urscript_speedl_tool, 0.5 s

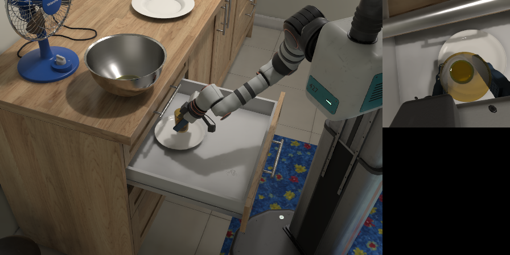R -13 1079 1135, -54 83 11, 21 1 98, 54. Camera 1795, 2 69 72, 100 -4 0

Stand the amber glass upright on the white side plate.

speedl(in_tool([-0.017, 0.051, 0.070, -0.12, 0.00, 0.18]), a=5)
rq_move(141)
